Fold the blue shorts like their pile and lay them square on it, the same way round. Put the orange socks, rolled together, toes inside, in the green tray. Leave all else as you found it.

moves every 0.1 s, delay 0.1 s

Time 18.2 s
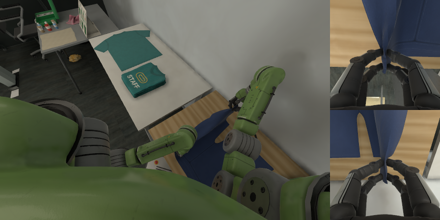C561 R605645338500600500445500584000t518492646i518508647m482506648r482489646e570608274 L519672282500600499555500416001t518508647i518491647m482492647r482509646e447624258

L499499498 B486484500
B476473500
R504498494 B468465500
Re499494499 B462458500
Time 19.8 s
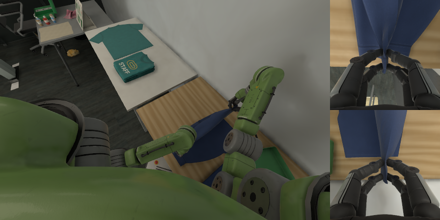C561 R605646338500600500445500584000t518492646i518508647m482506648r482489646e571606272 L519672281500600499555499416001t518508647i518491647m482492647r482509646e448624257

hold
hold
hold
hold
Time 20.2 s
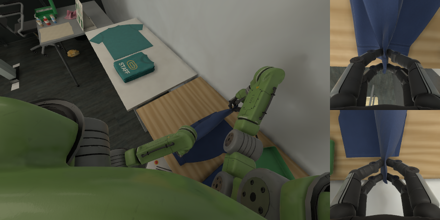C561 R605646338500600500445500584000t518492646i518508647m482506648r482489646e570606274 L519672282500600500555500416001t518508647i518491647m482492647r482509646e447624259

hold
hold
hold
hold
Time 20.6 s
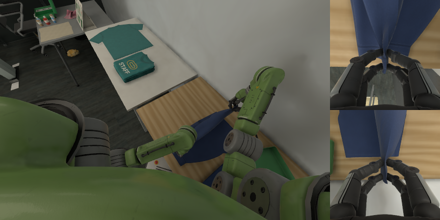C561 R605646338500600500445500584000t518492646i518508647m482506648r482489646e570606273 L519672282500600499555500416001t518508647i518491647m482492647r482509646e447624258

hold
hold
R502502496 L500501498
R504506491 L500503497
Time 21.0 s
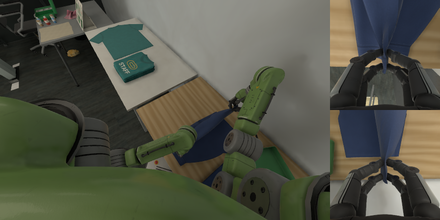C561 R606646337500600500445500584000t518492646i518508647m482506648r482489646e570606273 L519672281500600499555500416001t518508647i518491647m482492647r482509646e447624258

R506509488 L501504496
R507510487 L501504496
R508512486 L501505495
R509514484 L501506495
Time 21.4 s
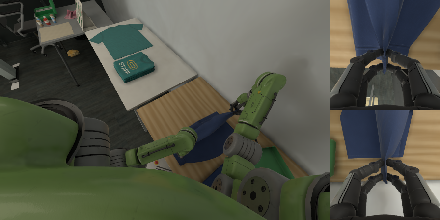C561 R609651332500600500445500584000t518492646i518508647m482506648r482489646e570610269 L520674280500600499555500416001t518508647i518491647m482492647r482509646e447625259

R509515484 L502506495
R510517483 L502507495
R510517483 L502507495
R510517484 L501507495
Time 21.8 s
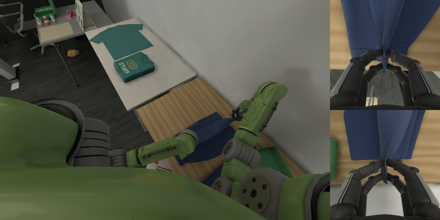C561 R613659325499600500445500584000t518492646i518508647m482506648r482489646e570615265 L521677278500600499555500416001t518508647i518491647m482492647r482509646e447626259

R509518484500500499500 L501506495
R508518484 L501507495
R509518485 L501507495
R509519486 L501507495
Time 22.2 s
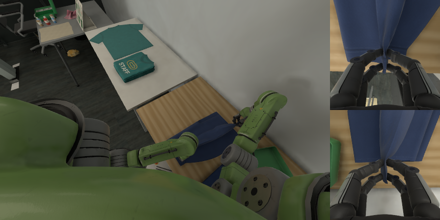C561 R618667319500600500445500584000t518492646i518508647m482506648r482489646e570619261 L522681277500600499555500416001t518508647i518491647m482492647r482509646e447627259

R509520486 L501506495
R508520486 L501507495
R508520486 L501507495
R507520486 L501507496
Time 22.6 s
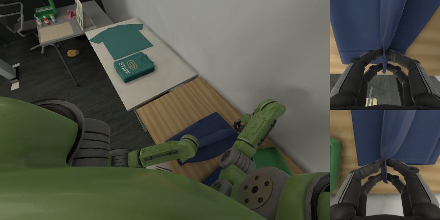C561 R622676314500600500445500584000t518492646i518508647m482506648r482489646e569623258 L523684275500600499555500416001t518508647i518491647m482492647r482509646e448628259

R507519487 L501507496
R507518488 L501507496
R506516489 L500507497
R505515491 L500506497
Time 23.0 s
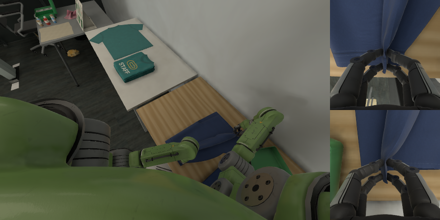C561 R625684309500600500445500584000t518492646i518508647m482506648r482489646e569626255 L524687274500600499555500416001t518508647i518491647m482492647r482509646e448629260

R504512492 L500505497
R504509493 L500504497
R502505496 L499502498
R500501498
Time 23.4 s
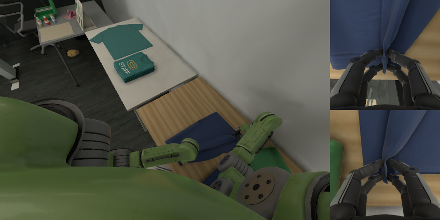C561 R626689306500600500445500584000t518492646i518508647m482506648r482489646e569628254 L524689273500600499554500416001t518508647i518491647m482492647r482509646e448629260

hold
hold
R497494504 L497497502
R494489508 L496495504
R492486511 L495493505
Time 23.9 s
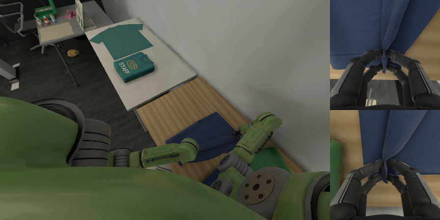C561 R626687307500600500445500584000t518492646i518508647m482506648r482489646e569627255 L524688274500600499555500416001t518508647i518491647m482492647r482509646e448629260

R491484512 L494491506501500500500
R490482513 L493490507
R489480515 L493490508
R488479517 L493489509
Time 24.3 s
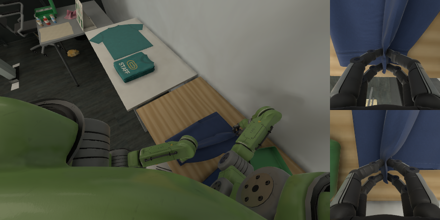C561 R622681313500600500445500584000t518492646i518508647m482506648r482489646e569625257 L522684276500600500555500416001t518508647i518491647m482492647r482509646e446628259

R487477518 L492488509
R487476518 L493487510
R487476519 L492487510
R486476519500501500500 L492487510
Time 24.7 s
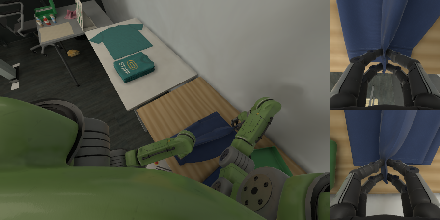C561 R617671320501600500445500584000t518492646i518508647m482506648r482489646e569621262 L519679281500600500555500416001t518508647i518491647m482492647r482509646e446626258

R486476519 L492488510
R486475519501500499500e499485511 L493487510500501500500e500499499
R486475519 L493487510
R486476518501500499500 L493487510501501500500
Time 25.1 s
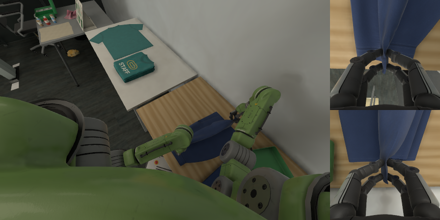C561 R611662329502600500446501584000t518492646i518508647m482506648r482489646e569616267 L516674285500600500554500416001t518508647i518491647m482492647r482509646e445626257

R486475518501500499500 L493487510501501500500
R486475518501500499500 L493487510500502500500
R486475519501500499500 L493487510
R486476519501500499500 L493488509500501500500
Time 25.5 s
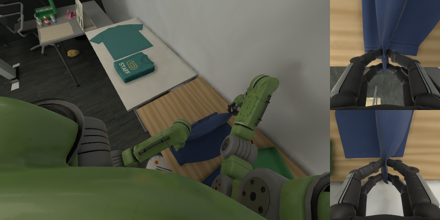C561 R606652337503600501446500584000t518492646i518508647m482506648r482489646e568611272 L513669290500600500552500415001t518508647i518491647m482492647r482509646e446624257

R486476519501500498500 L492488510
R486477519 L492488511500501500500
R485477520502500499500 L492488512501502500500
R485478520502500499500 L491489512
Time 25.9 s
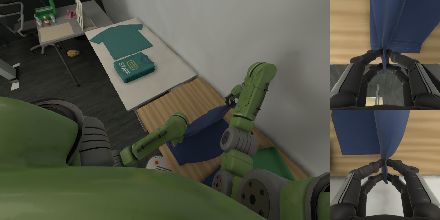C561 R600642346505600502446501584000t518492646i518508647m482506648r482489646e567605278 L510664295501600500551500414001t518508647i518491647m482492647r482509646e446621256

R486479519502500498500 L491489512500502501500
R486481518502500498500 L491490512500502501500
R487483517502500498500 L492491512500502500500
R488485515 L492493511500502500500
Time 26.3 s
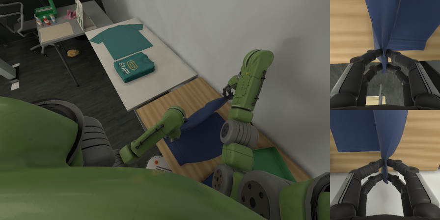C561 R594634354508600505446500584000t518492646i518508647m482506648r482489646e566600284 L507660300500600500548500413001t518508647i518491647m482492647r482509646e448619256

R489487514501500499500 L492493510
R490488512501500498500 L493494509501501500500
R492490510 L494495507501501500500
R495494505501500499500 L496497504500501500500
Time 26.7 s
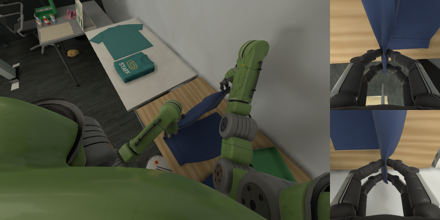C561 R590628360510599506446500584000t518492646i518508647m482506648r482489646e564596289 L504657305500600501547501412001t518508647i518491647m482492647r482509646e449619256

hold
hold
hold
hold
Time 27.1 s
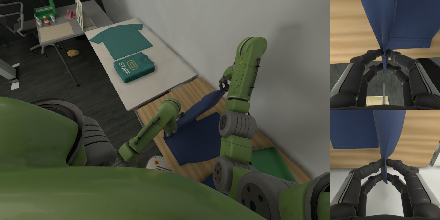C561 R589628361511599507446500584000t518492646i518508647m482506648r482489646e564596289 L503657306500600500546500411001t518508647i518491647m482492647r482509646e449618256

hold
L500500499
hold
L500499498
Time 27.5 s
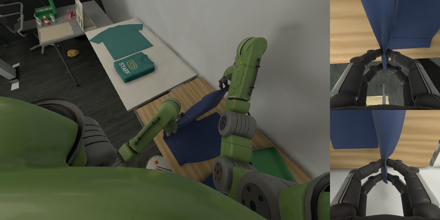C561 R589628361511599507446500584000t518492646i518508647m482506648r482489646e564596289 L503657306500600500546500411001t518508647i518491647m482492647r482509646e449618256

hold
hold
hold
hold
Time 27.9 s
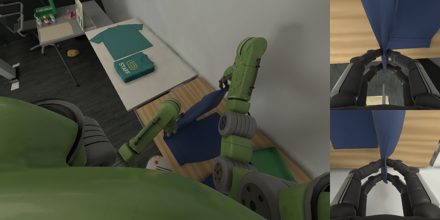C561 R589628361511599507446500584000t518492646i518508647m482506648r482489646e564596289 L503657305500600501546500411001t518508647i518491647m482492647r482509646e449618256

hold
hold
hold
hold
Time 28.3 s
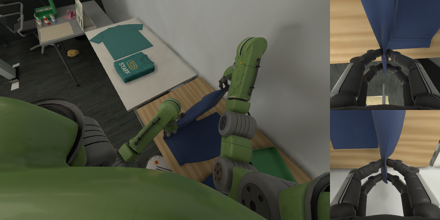C561 R589628361511599507446500584000t518492646i518508647m482506648r482489646e564596289 L503657305500600500546500411001t518508647i518491647m482492647r482509646e449618256

hold
hold
hold
hold
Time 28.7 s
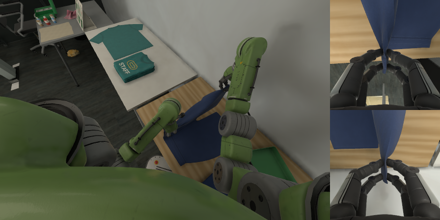C561 R589628361511599507446500584000t518492646i518508647m482506648r482489646e564596289 L503657305500600500546500411001t518508647i518491647m482492647r482509646e449618256

hold
hold
hold
hold
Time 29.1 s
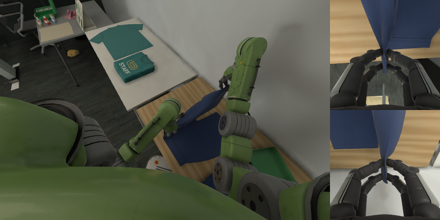C561 R589628361511599507446500584000t518492646i518508647m482506648r482489646e564596289 L503657305500600500546500411001t518508647i518491647m482492647r482509646e449618256

hold
hold
hold
R502502496 L502502497
R504506492500500501500 L503503494
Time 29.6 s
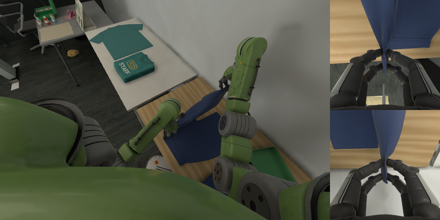C561 R590628361511599507446500584000t518492646i518508647m482506648r482489646e564597288 L504657305500600500546500411001t518508647i518491647m482492647r482509646e449618256

R505508490499500501500 L504504492500499500500
R506509489499501501500 L505505491
R507510488 L506506490500499500500
R508512488499500501500 L506506490500498500500
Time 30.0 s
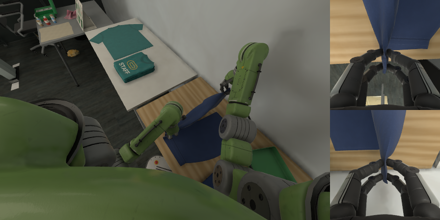C561 R592633357509599506446500584000t518492646i518508647m482506648r482489646e565600285 L506660302500600500547500412001t518508647i518491647m482492647r482509646e448619256

R508513487 L505507489
R508514486499500502500 L506508489499498500500
R509515484499500502500 L506509489
R510516484 L506510488500498499500
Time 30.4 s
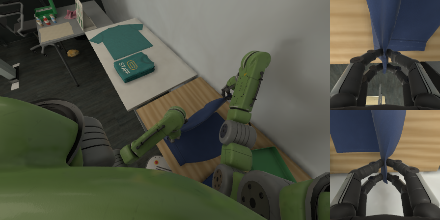C561 R596639351507600504446500584000t518492646i518508647m482506648r482489646e566604281 L509663298500600500550500413001t518508647i518491647m482492647r482509646e447620256

R510518484499500501500 L506510488
R510518483499500501500 L506511488500499500500
R510517484499500501500 L506512489500498500500
R510518484499500501500 L506512489
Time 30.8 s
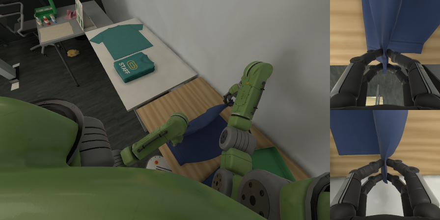C561 R601647345505600503446500584000t518492646i518508647m482506648r482489646e567609276 L512668293500600500552500414001t518508647i518491647m482492647r482509646e446622256

R509518484499500501500 L505511489500499500500e499508501
R509518484499500501500e501501487 L505511489500498500500e500507501
R510518484499500501500 L505511490e499506501
R510517484499501501500 L505510490500499499500
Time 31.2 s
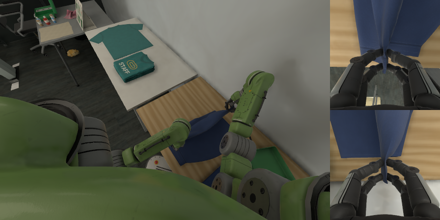C561 R605655338503600502446500584000t518492646i518508647m482506648r482489646e568612271 L514673289500600500554500416001t518508647i518491647m482492647r482509646e446625257

R509519483499500501500 L504512489
R510517484500500501500 L505510490
R510518483 L505510490
R510517483 L505509491
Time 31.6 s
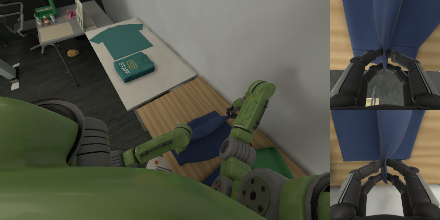C561 R609663331501600501446500584000t518492646i518508647m482506648r482489646e569616267 L517678285500600500554500416001t518508647i518491647m482492647r482509646e445626257

R509518484499500500500 L505509491
R509518484499500501500 L504509490
R509518484 L504509491
R510517484 L504509491
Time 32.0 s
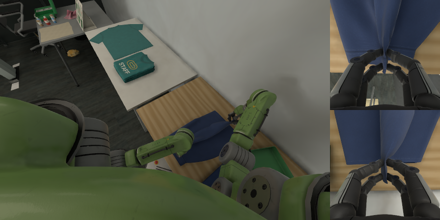C561 R614671325500600500446500584000t518492646i518508647m482506648r482489646e569620263 L519682281500600500554500416001t518508647i518491647m482492647r482509646e446627258

R510517483 L504508491
R509518483500500500500 L504507491
R509518484 L503507492
R509517485 L503507493
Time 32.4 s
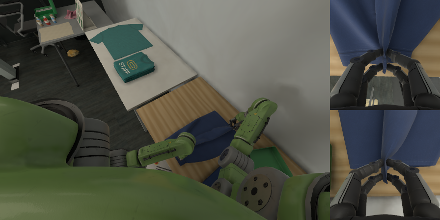C561 R618679318500600500446500584000t518492646i518508647m482506648r482489646e569623259 L521685278500600500554500416001t518508647i518491647m482492647r482509646e446628259

R509516485 L503506493
R508515485 L502505493
R508512486 L502505493
R508510486 L502504494
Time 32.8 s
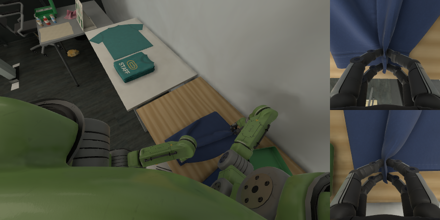C561 R622686312500600500446500584000t518492646i518508647m482506648r482489646e569626256 L522688275500600500554500416001t518508647i518491647m482492647r482509646e447629259

R508508487 L502503494
R507507488 L502503494
R506505489 L502503495
R505503490 L502502496
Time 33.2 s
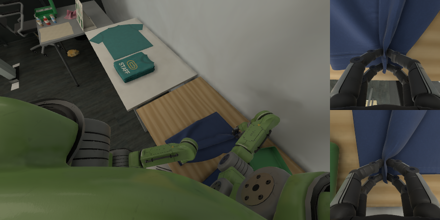C561 R625689307500600500446500584000t518492646i518508647m482506648r482489646e569627254 L524689273500600500554500416001t518508647i518491647m482492647r482509646e448629260

R503501494
R501500497
R500499499
hold
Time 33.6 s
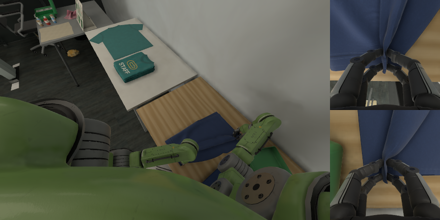C561 R626690306500600500446500584000t518492646i518508647m482506648r482489646e569627254 L524690273500600500554500416001t518508647i518491647m482492647r482509646e448629260

hold
R500499498500500500500t500526484i500460472r500538475 L499500498t500472483i500540472m500540472r500463475
R501499497t500517490i500471482m500472481r500528484 L500499497t500481489i500529482m500529482r500473484
R502499497t500499497i500496494m500497494r500506495 L501499496t500500497i500506495m500505495r500496496
R502499497t500486501i500514499m500516499r500489500 L501499496t500514500i500487499m500487499r500512500
R501499497t500484501i500518500m500518499r500486501 L501499496t500516500i500484500m500484499r500515501
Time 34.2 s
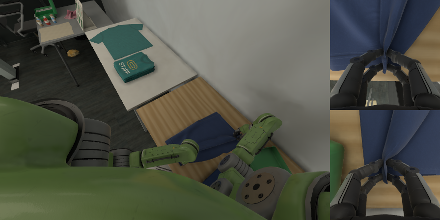C561 R627690305500600500446500584002t518490645i518508646m482508646r482489645e569627254 L525690272500600500554500416003t518510646i518491646m482490647r482510645e448629260

R500499497t500485502i500519502m500519501r500484502 L501499497t500516501i500482501m500483500r500516502
R500499496t500494501i500508501m500509501r500493501 L501499497t500506500i500491500m500491500r500508501
R501498496t501500500m500502500r500498500 L500499497t501500500i500498500m500498500r500502500
R501498497t500502500i500499500r500501500 L500499497t500499500i500502500r500498500
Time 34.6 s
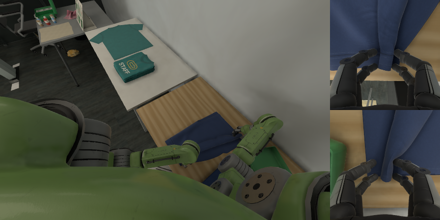C561 R628689304500600500446500584035t518474647i518525647m482526647r482475647e569627253 L525689271500600500554500416035t518526647i518475646m482474646r482525647e449629260

R500499497i500499500m500498500 L501500497t500493498i500511498m500510498r500489497
R500499497i500499500 L501500497t500488496i500519494m500518495r500481494
R500499497 L500499497t500487496i500518494m500518494r500482494
R500499498 L500499497t500494499i500508498m500509498r500491498
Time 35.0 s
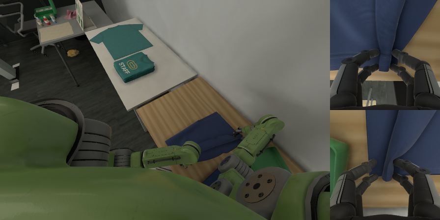C561 R628689303500600500446500584032t518476647i518524647m482524647r482476647e569627253 L526689270500600500554500416013t518517644i518488643m482486643r482512643e449629260

Lt500499501i500500501m500500501r500500501
Lt500502502i500496503m500498502r500502502
Li500496503m500498502r500502502
Lt500501501i500496502m500498502r500502502
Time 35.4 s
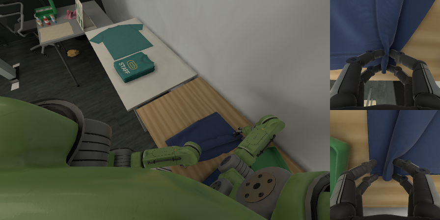C561 R628689303500600500446500584032t518476647i518524647m482524647r482476647e569627253 L526689269500600500554500416009t518515645i518490644m482488644r482510644e449629260

Lt500501501m500498501r500502501
L498500500i500498501r500502501
Lm500498501
Li500499501
